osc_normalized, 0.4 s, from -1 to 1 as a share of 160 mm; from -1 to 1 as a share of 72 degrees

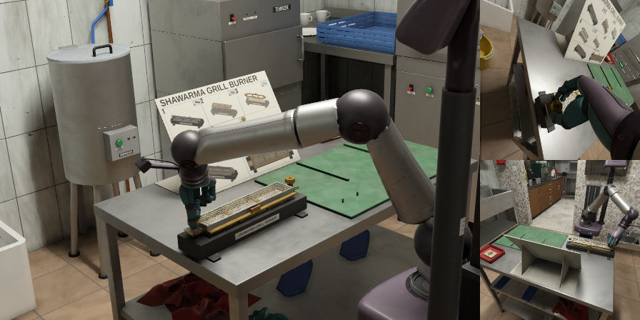R 499 326 92, -1 0 -100, 81 -59 -1, 32, tips 15 23 124, 24 70 125, 7 70 125, -10 40 66, -22 39 60. Base. Camera -673 1020 751, 76 -54 -36, -59 -80 -5

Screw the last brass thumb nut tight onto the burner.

[-0.003, 0.002, -0.003, 0.003, 0.002, 0.549, 0.34, 0.000, 0.000, 0.000, 0.000, 0.000, 0.000, 0.000, 0.000, 0.000, 0.000, 0.000, 0.000, 0.000, 0.000, 0.000, 0.000, 0.000, 0.000]
